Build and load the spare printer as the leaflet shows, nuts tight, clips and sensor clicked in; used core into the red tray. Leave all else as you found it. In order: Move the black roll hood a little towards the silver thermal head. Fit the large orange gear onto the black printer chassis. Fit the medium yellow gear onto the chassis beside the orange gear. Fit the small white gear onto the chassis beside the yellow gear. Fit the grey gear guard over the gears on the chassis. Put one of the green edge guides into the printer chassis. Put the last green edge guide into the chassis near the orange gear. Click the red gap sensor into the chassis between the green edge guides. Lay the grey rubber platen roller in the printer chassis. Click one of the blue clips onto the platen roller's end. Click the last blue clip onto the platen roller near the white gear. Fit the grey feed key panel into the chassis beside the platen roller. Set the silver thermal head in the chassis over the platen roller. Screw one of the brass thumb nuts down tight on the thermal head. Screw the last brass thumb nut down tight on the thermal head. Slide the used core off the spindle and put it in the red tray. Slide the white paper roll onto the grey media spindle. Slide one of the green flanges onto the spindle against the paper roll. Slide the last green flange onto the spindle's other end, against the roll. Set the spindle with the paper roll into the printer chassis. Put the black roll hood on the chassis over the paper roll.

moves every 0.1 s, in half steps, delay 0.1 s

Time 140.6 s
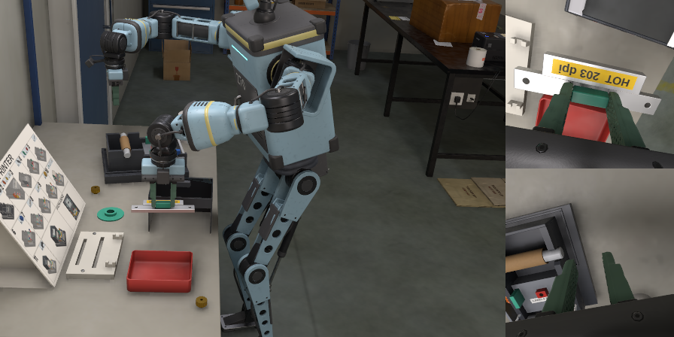C526 R392697758500600501474499597030e424640828 L453707608500600500599500511039e527633601

L487464608500536500500
L488484615500536500500e452480515
L488496618502534499500e446480517
L486498619502534499500e436484523
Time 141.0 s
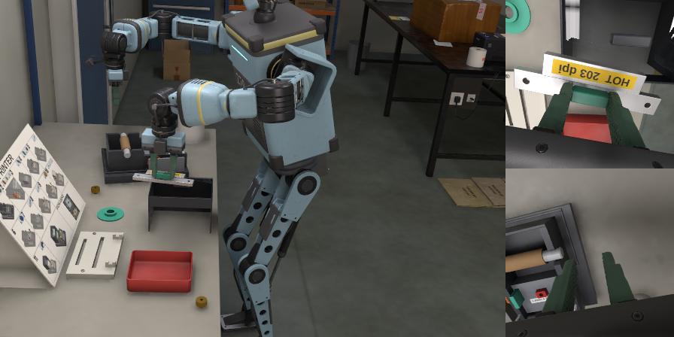C526 R392697758500600501474499597030e424640828 L450698630500600499599500485039e521629603

L488500621500536500500e430488528
L486500619501536502500e426486534
L488500618503534500500e422490541
L488498618502534499500e420490547
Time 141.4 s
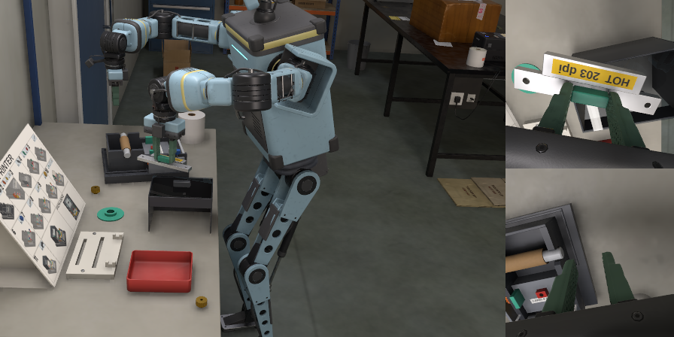C526 R392697758500600501474499597030e424640828 L448698656500600499591500460039e505625609

L488498618500534500500e417488560
L486500619501534502500e420492566
L488500618501536502500e422496572
L486500617500536500500e424500578
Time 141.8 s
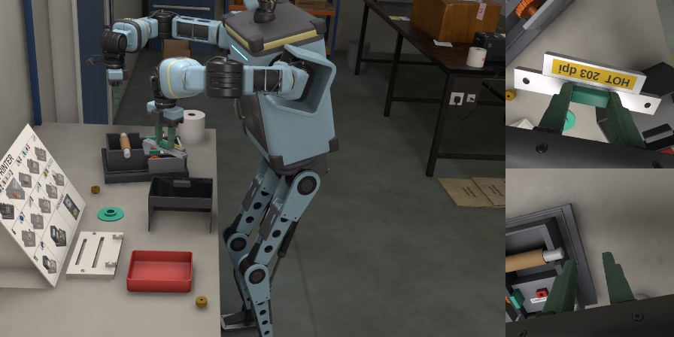C526 R392696758500600501474500597030e424640828 L445698682500600500578500438039e488623622

L486498617500534500500e429500584
L486500619502534499500e435502590
L488502618503536500500e441506595
L486506617501538502500e448512597
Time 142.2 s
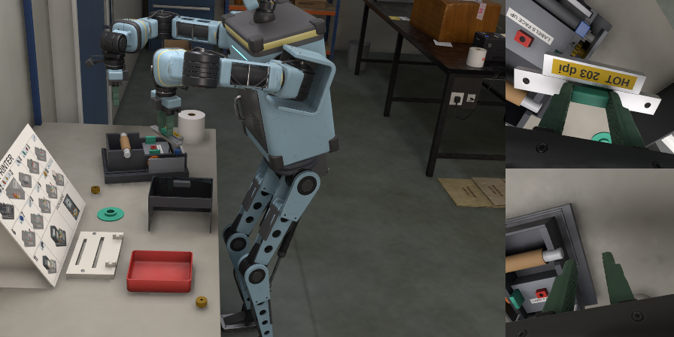C526 R392697758500600501474499597030e423640828 L442698707500600499559499419039e472623640

L488520610501540502500e455522596
L491538594500538500500e463532586
L494554558501528502500e477538556
L498562523501514502500e488538526
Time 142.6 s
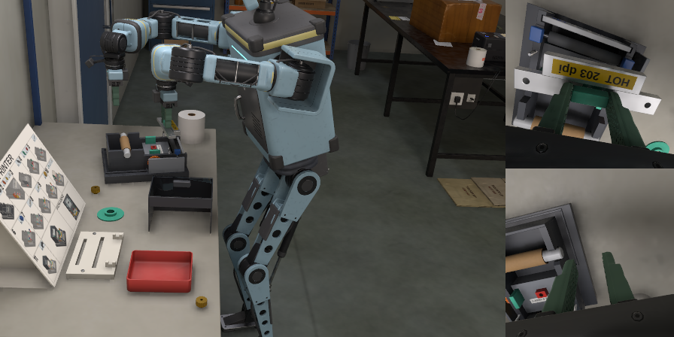C526 R392697758500600501474499597030e423640828 L439705733500600499530499405039e461630663

L500540503
hold
L499498498500500500500
hold
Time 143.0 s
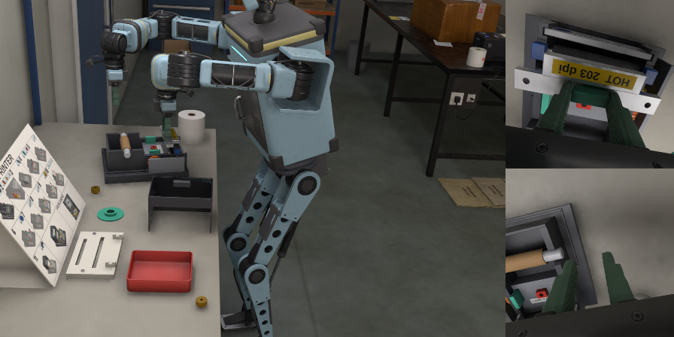C526 R392697758500600501474499597030e423640828 L439712734499600500527500404039e460633664

hold
hold
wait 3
L502500499
hold
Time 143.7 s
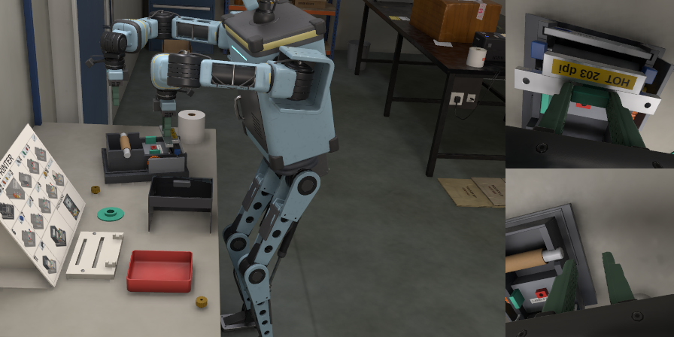C526 R392697758500600501474499597030e423640828 L439712734499600500527500404039e460633664

hold
hold
L500502500
L502506499
L502514499
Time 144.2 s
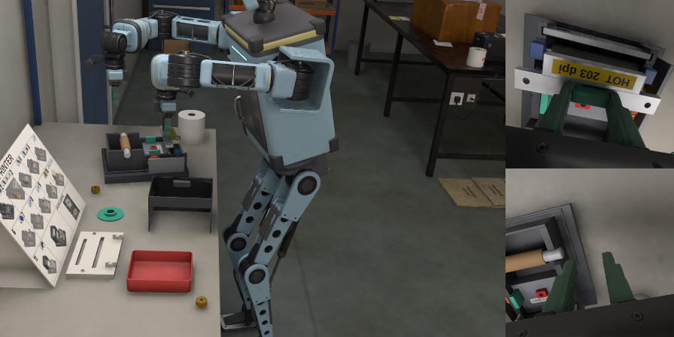C526 R392697758500600501474499597030e423640828 L439712734499600500527500404039e461633664

L502518499
L501512502
hold
hold
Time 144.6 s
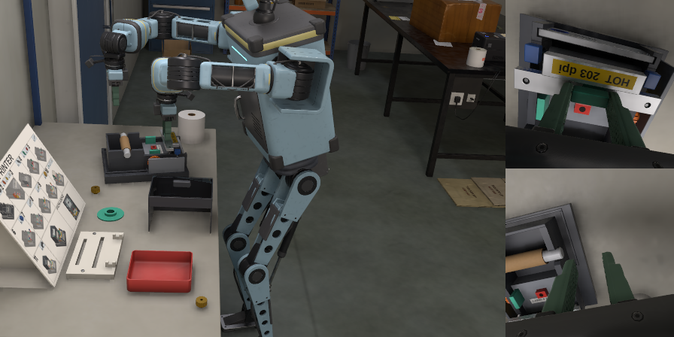C526 R392697758500600501474499597030e423640828 L440715734500600500527500404039e460635664

L500498500502500499500
hold
hold
L500508500
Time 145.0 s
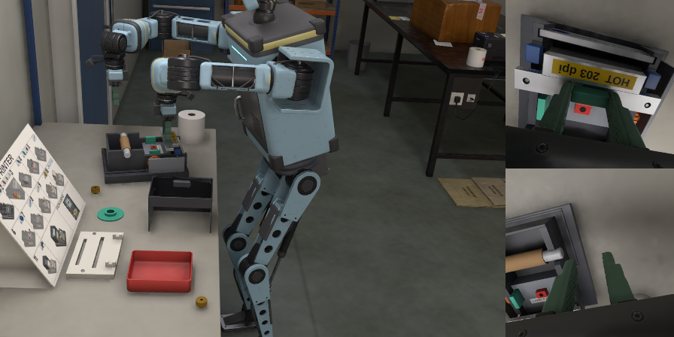C526 R392697758500600501474499597030e423640828 L439715734500600501527501404039e460635664

L500518500
L500522500
L500520500
L500512500
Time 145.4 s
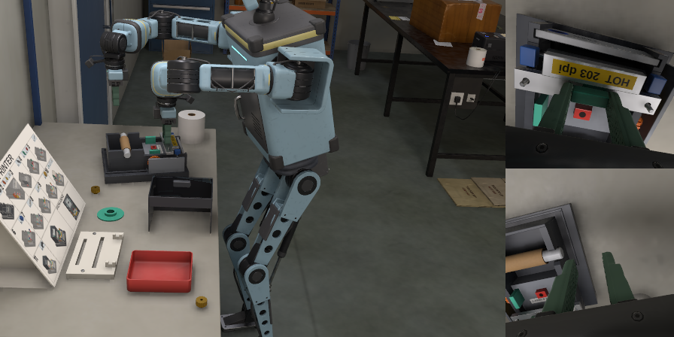C526 R392697758500600501474499597030e423640828 L439719734500600501527500404039e460637664

hold
hold
hold
L502506499501500502513
hold
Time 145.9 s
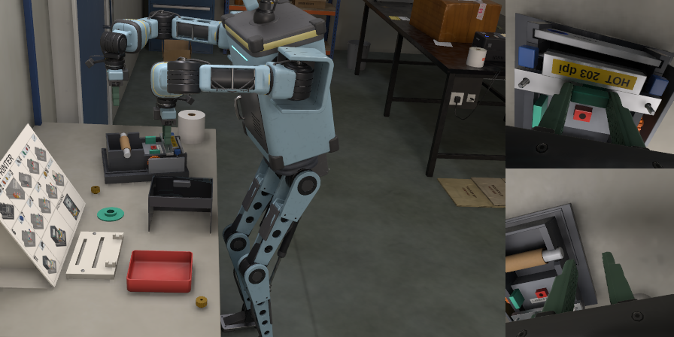C526 R392697758500600501474499597030e423640828 L439719734500600500527500404039e460638665

hold
L500500500500500500500
L500494500
L500468500
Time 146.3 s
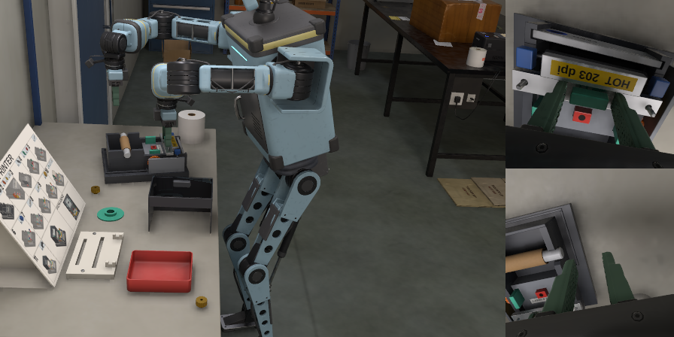C526 R392697758500600501474499597030e423640828 L440720734499600501527501404052e460638665

L500440497500494500500e506460492
L501426492500468500500e510448487
L504430480500442500500e512452477
L509452458500426500500e516464457
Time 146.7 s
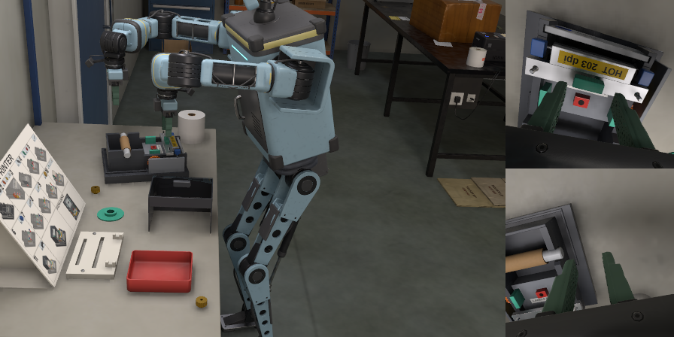C526 R392697758500600501474500597030e424640828 L440707733499600500542501409052e462629661

L513472439499418498500e523472444
L518486419500416497500e533476427
L523494407502416499500e541480418
L525498400500414500500e549484413
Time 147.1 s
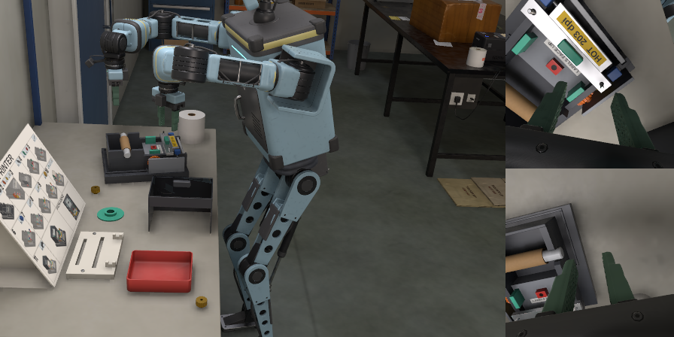C526 R392697758500600500474500597030e424640828 L442701721500600500582501443052e466624651

L525498394499414498500e556488415
L524498393499416498500e563488417
L526502391499416498500
L524498393500416500500
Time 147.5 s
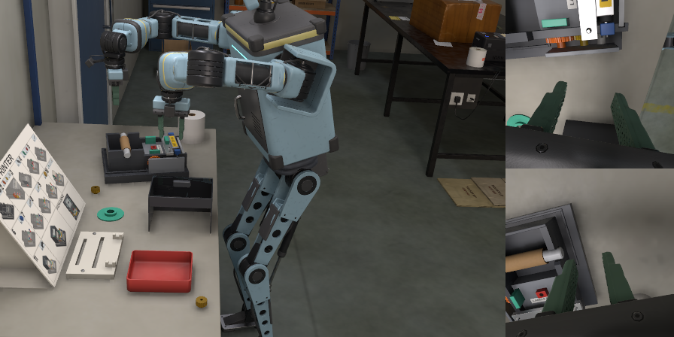C526 R392697758500600501474500597030e424640828 L448701698500600501600500503052e478621632

L524500393500416500500
L527500393499416498500e585500436
L527500393499416498500e588500443
L524500393499416498500e589510448
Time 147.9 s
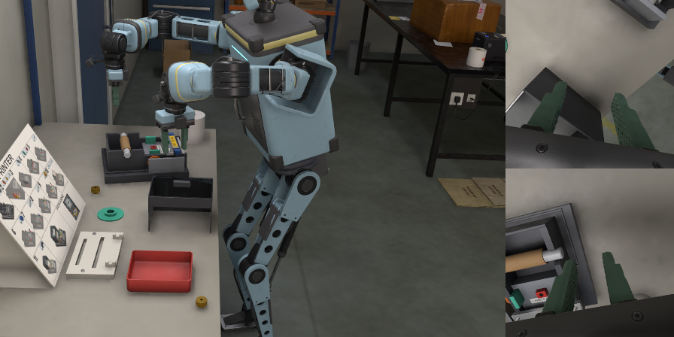C526 R392697758500600501474500597030e424640828 L453701674499600501578500562052e496622615

L526500391499416498500e592516453
L526500391499416498500e591516462
L524498393498416501500e592516469
L524500393499416498500e584520476
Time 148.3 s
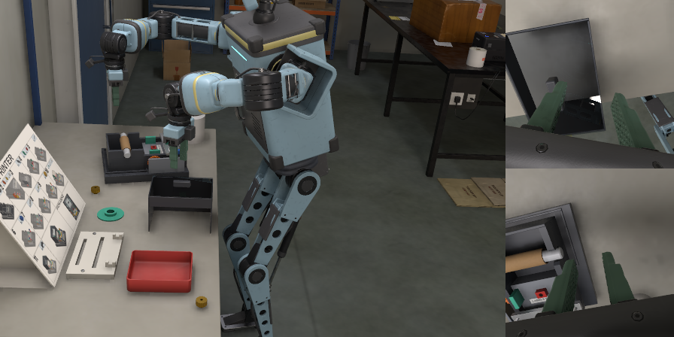C526 R392697758500600501474500597030e424640828 L459701651500600501526499597052e517624605

L525502394499416498500e578532481
L524498393499416498500e576536485
L526500391499416498500
L526500391497416500500
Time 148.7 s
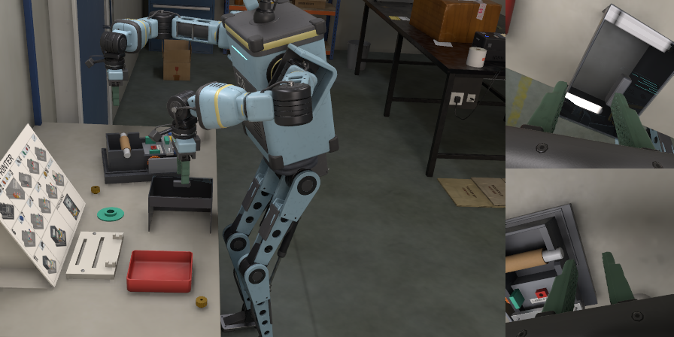C526 R392697758500600501474500597030e424640828 L464701628500600501463499593052e535631600

L524498393497416500500
L524500393500416500500
L524502393500416500500
L524500393497416500500
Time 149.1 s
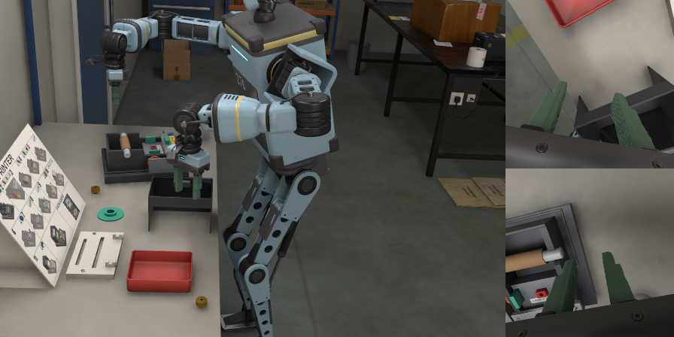C526 R392697758500600501474500597030e424640828 L470701604500600501415500552052e546636600

L524498393497418500500
L524500393499418498500
L524500393499416498500e494494500
L525504394497416500500e486490499
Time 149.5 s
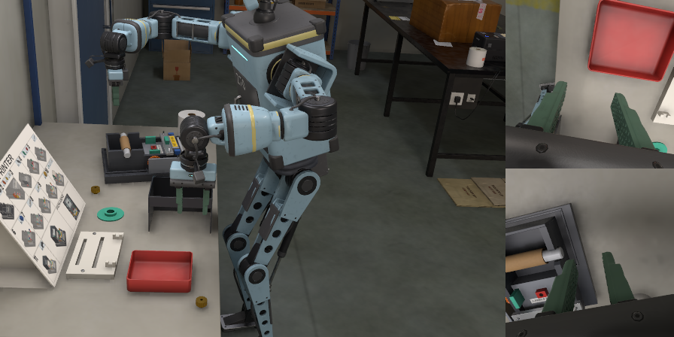C526 R392697758500600501474500597030e424640828 L476701580500600501400500492052e549637600

L524510398498416501500
L520528407498416501500
L518546416497418500500
L514570430499418498500
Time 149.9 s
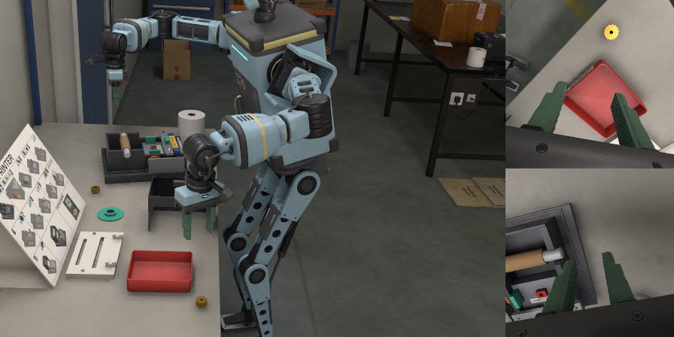C526 R392697758500600501474499597030e424640828 L481704559500600501425501434052e544636600

L511588446499422498500
L507594465497436500500
L502584480498452501500
L501550492498474501500
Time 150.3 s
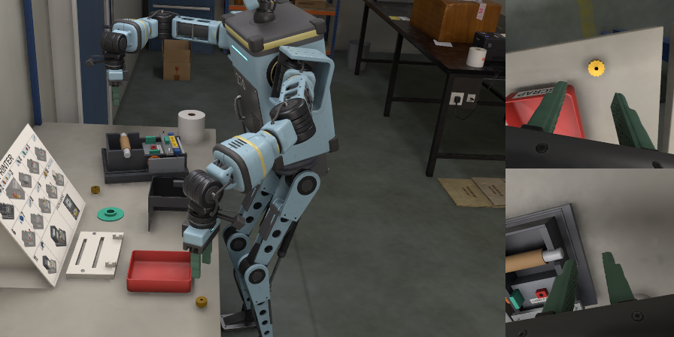C526 R392697758500600501474499597030e424640828 L484721546501600500473501404052e533642600

hold
hold
L501500502500500500500
L500502500
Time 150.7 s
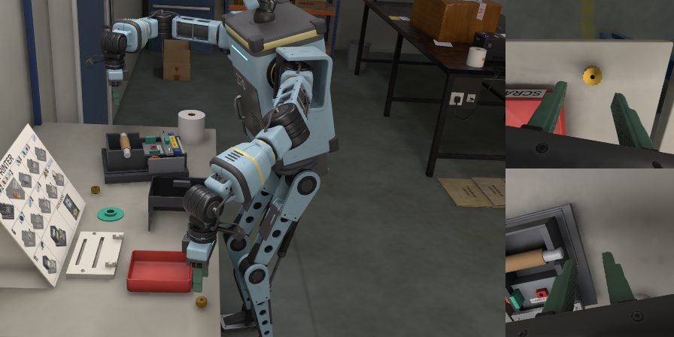C526 R392697758500600501474499597030e424640828 L484727545500600500484500401052e530645600

hold
hold
L502524499500502500490
L503546495
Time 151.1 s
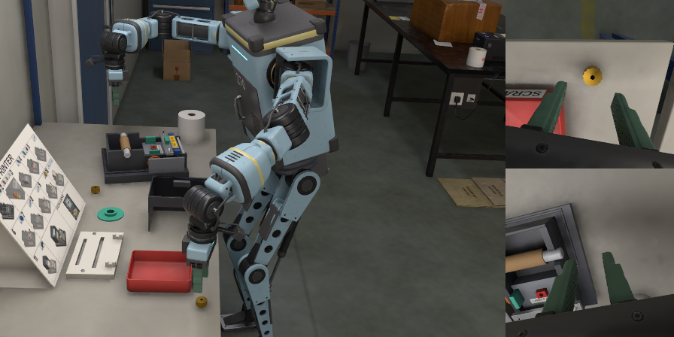C526 R392697758500600501474499597030e424640828 L484727545500600500484500401052e530645600

L503552495
L500544497
L502536499
L500528500
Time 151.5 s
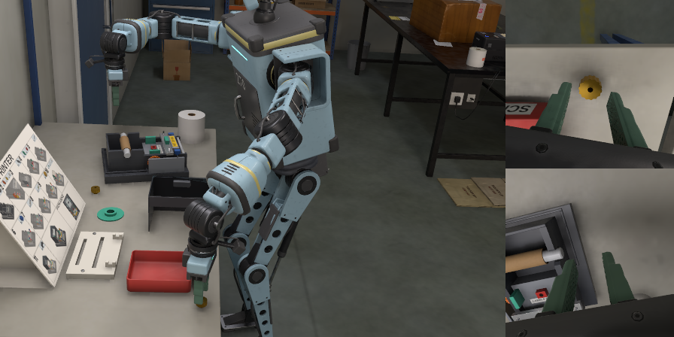C526 R392697758500600501474499597030e424640828 L485737544500600500484500401042e525651602

L500516500
hold
hold
hold
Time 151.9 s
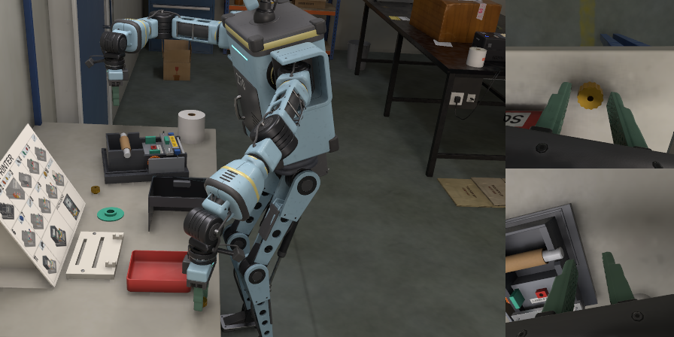C526 R392697758500600501474499597030e424640828 L485741544500600500484500401042e523654603

L500498500500500500460
L502498499500498500460
L502498499500498500460
hold
L500500500500500500461
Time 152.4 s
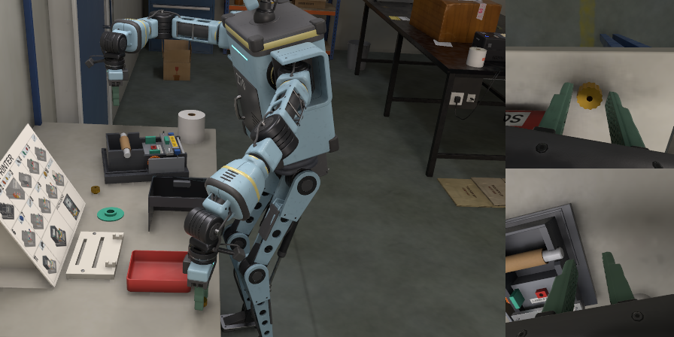C526 R392697758500600501474499597030e424640828 L485740544500600500485500401031e524654603

L500494500
L498466501
L498432501500502500500
L500406503500504500500e539440488
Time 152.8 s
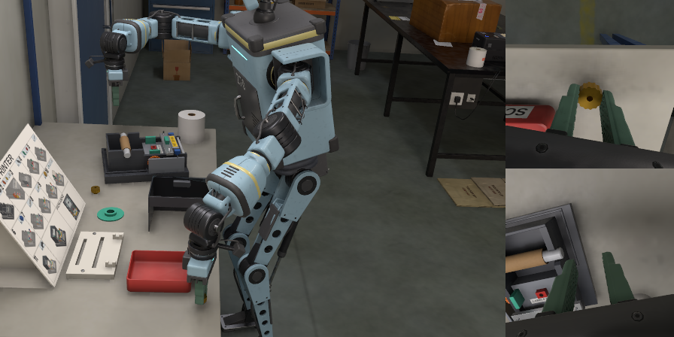C526 R392697758500600501474499597030e424640828 L485735544500600500484500401025e525652602

L498392507502506499500
L496388514502510499500
L494390521500512500500
L488402542500516500500
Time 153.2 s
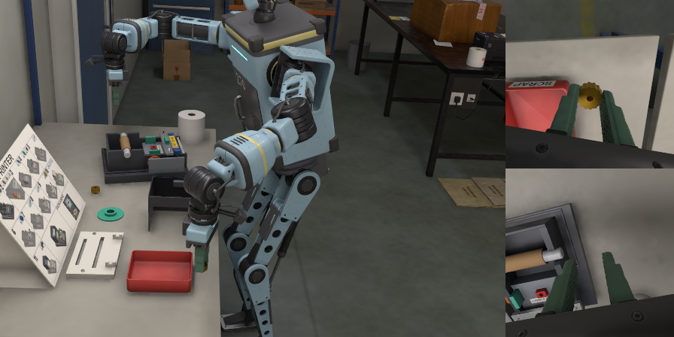C526 R392697758500600501474499597030e424640828 L484713546500600500478500402025e535640600

L482418565502520499500
L475444587502524499500
L472468600502526499500
L470488607500528500500
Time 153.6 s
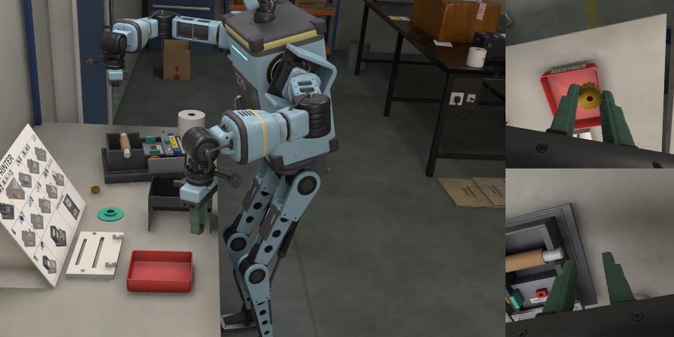C526 R392697758500600501474499597030e424640828 L480697562500600500463500407025e545636600

L470496610500528500500e510496499
L468502611503526500500
L468502611503526500500
L468504611503526500500
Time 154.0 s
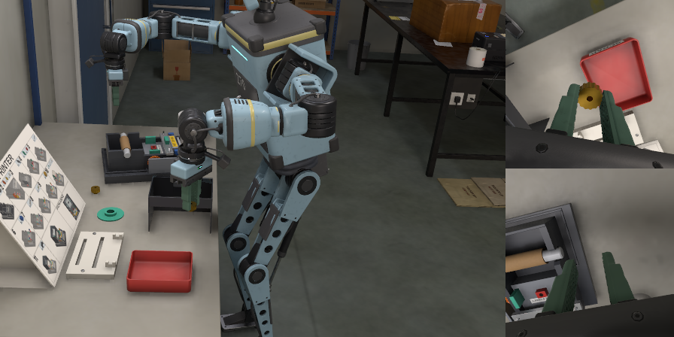C526 R392697758500600501474499597030e424640828 L473696585500600499445500416025e548636600

L468502611503526500500
L470502610502526499500e463482500
L470500610502528499500
L468500611501528502500
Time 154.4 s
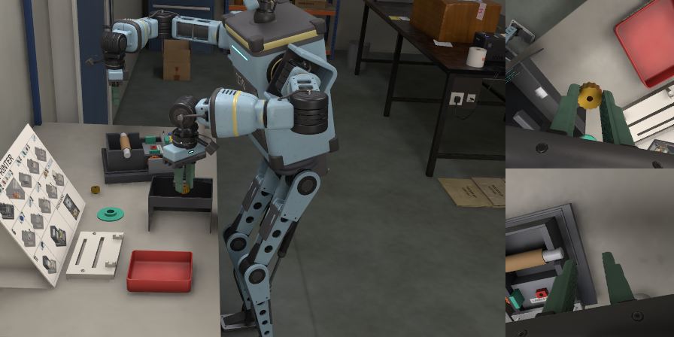C526 R392697758500600501474499597030e424640828 L466696609500600499430500429025e543634600

L470502610503526500500
L469500608503526500500e434476509
L470500610500526500500e425472514
L470500610500526500500e418476520
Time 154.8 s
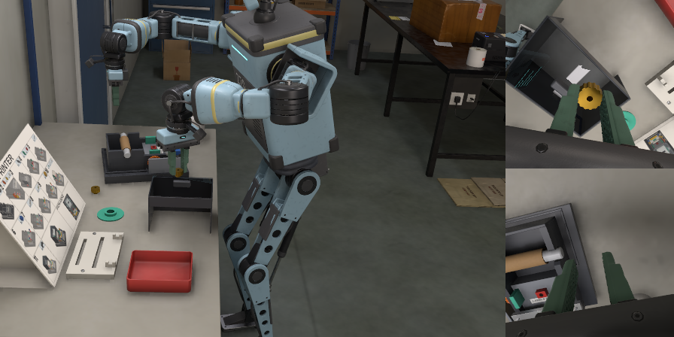C526 R392697758500600501474499597030e423640828 L459696636500600500415500447025e526628602

L469500608501526502500e417478526
L469500608501526502500
L470502610502528499500
L470508610502530499500
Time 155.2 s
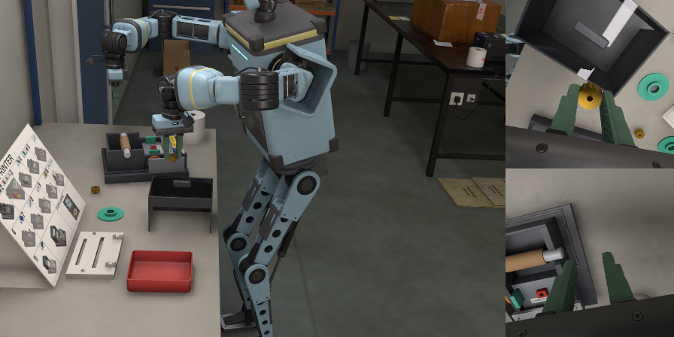C526 R392697758500600501474499597030e424640828 L452697660500600500406500465025e507624609

L470514604501530502500e412494551
L475526587501530502500e424500549
L482532565501528502500
L490524535501516502500
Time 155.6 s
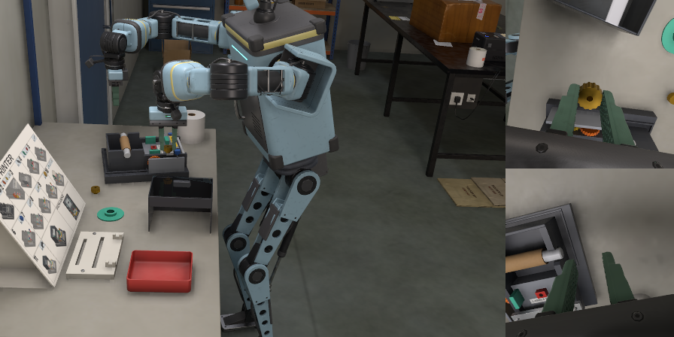C526 R392697758500600501474499597030e424640828 L447701677500600500401500484025e493623617

L496508511
L500500500
hold
B500500499
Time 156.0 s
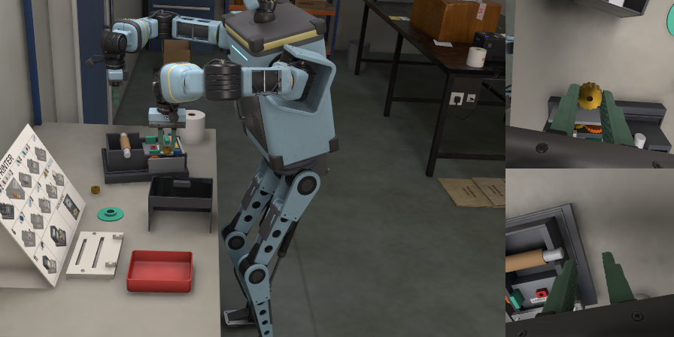C526 R392697758500600501474499597030e424640828 L447703680500600501401500489025e489625620

B496497490
B490493473
B483489455
B479486443
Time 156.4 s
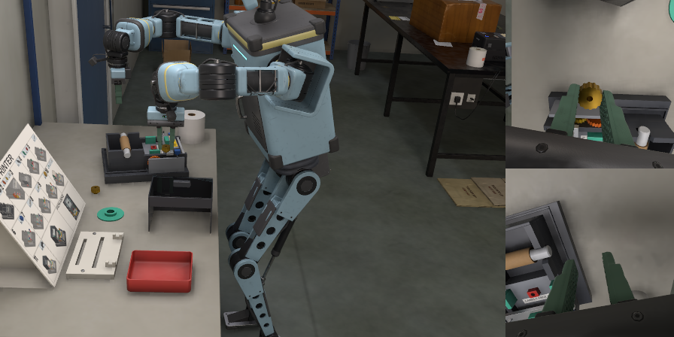C526 R396697771500600501481499598030e433640839 L444703689500600501400500496025e483625627

B477485439
B478486443
B482488454
B489492470
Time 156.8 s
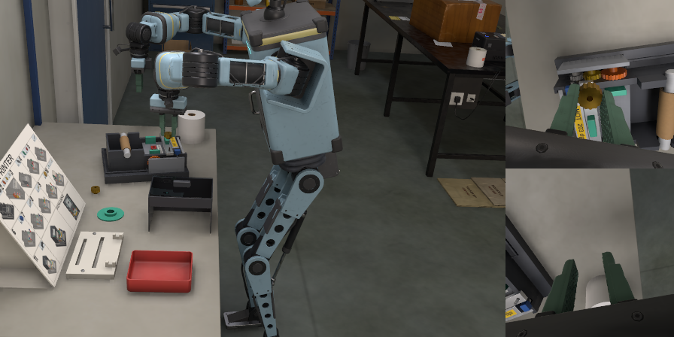C526 R410697802500600500498500600030e457640863 L444702714500600500401500513025e471625645

B496497487
hold
hold
hold
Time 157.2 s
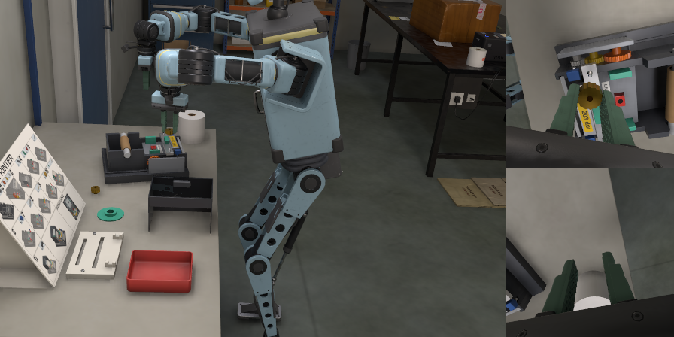C526 R412697805500600501500499600030e461640865 L444703716500600501401500515025e469625647

hold
hold
hold
hold
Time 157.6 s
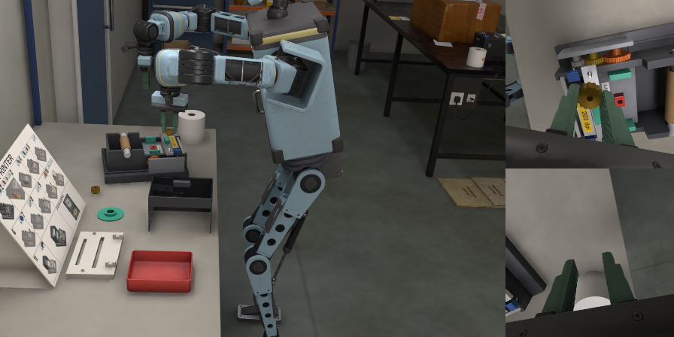C526 R412697806500600500500500600030e461640865 L444703716500600501401500515025e469625647

L500522500
L500542500
L502550499
L500544500
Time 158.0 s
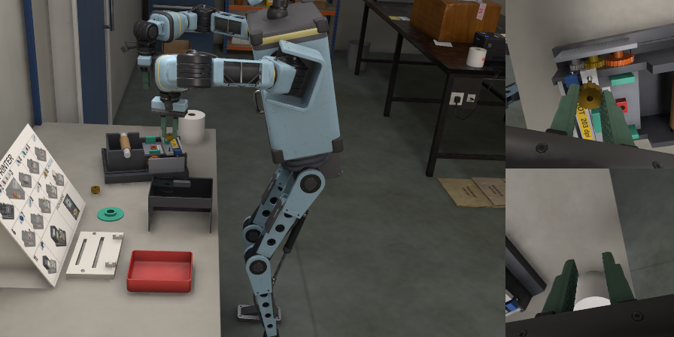C526 R412697806500600501500499600030e461640865 L444709716500600501401500515025e468628648

L500528500
hold
hold
hold
L500500500500492500500
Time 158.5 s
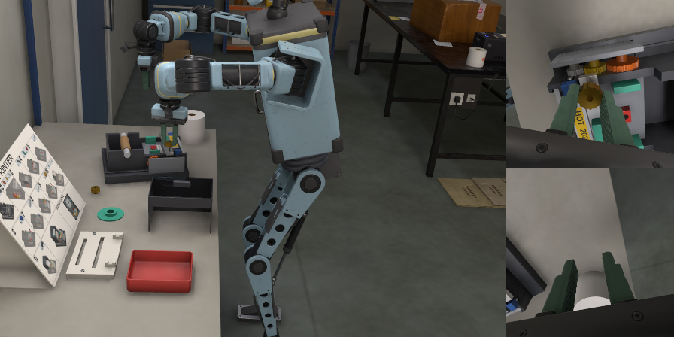C526 R412697806500600501500499600030e461640865 L444713716500600501401500515025e468631648

L498502501500486500500
L500502503499484498500
L500504503497484500500
L499506498498488501500
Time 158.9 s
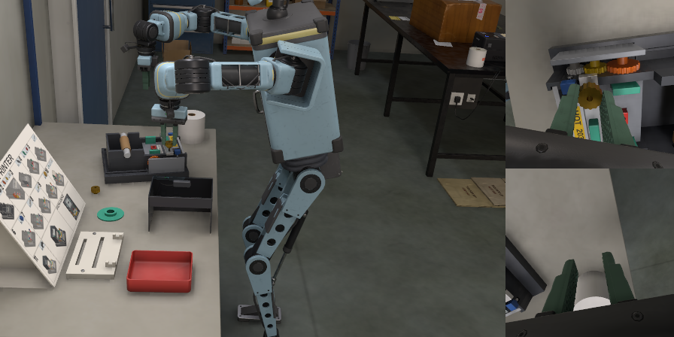C526 R412697806500600501500499600030e461640865 L444714717500600500400500505025e467632649

L500510494500496500500
L500514497e498502501
L500518500e497502505
L500512500
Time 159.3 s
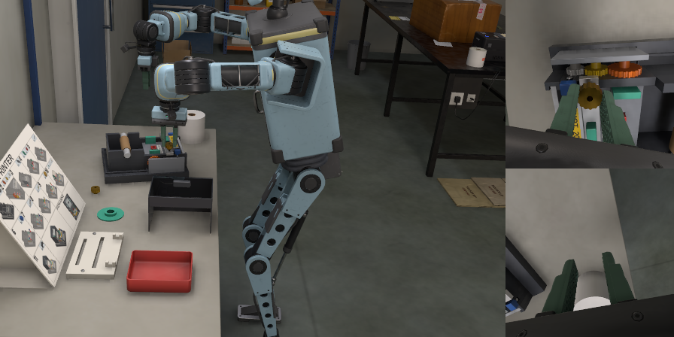C526 R412697806500600501500499600030e461640865 L444716716500600500400500502025e467632649

hold
hold
hold
L499506498500550500500
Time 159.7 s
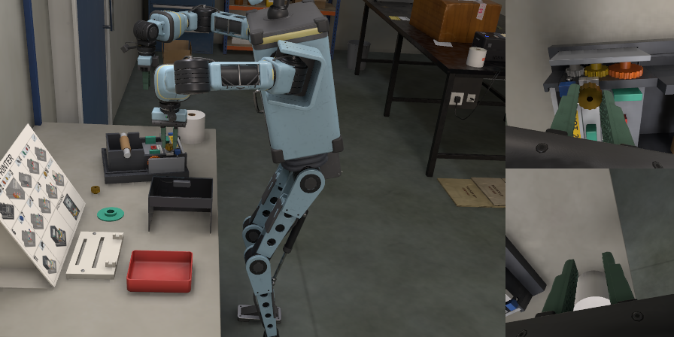C526 R412697806500600501500499600030e461640865 L444716716500600500400500502025e467632649

L499506498500598500500e498500501
L499506498500616500500
L499506498500618500500e498498501
L499506498500620500500
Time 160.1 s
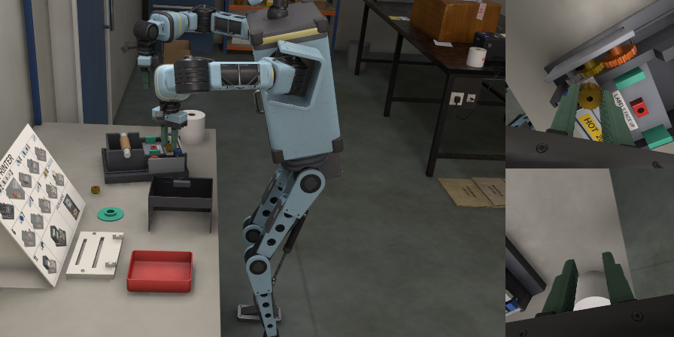C526 R412697806500600501500499600030e461640865 L444717716500600500416500555025e467632649

L499506498500620500500e498498504
L499506498500620500500
L499506498499620498500
L499506498499620498500e498498504
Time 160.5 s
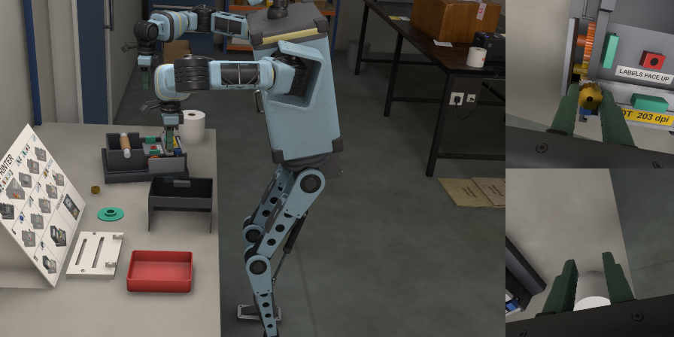C526 R412697806500600500500500600030e461640865 L444717716500600500489500599025e467631650

L499506498500620500500
L499504498500620500500
L499504498500620500500e497498503
L497504500502618499500
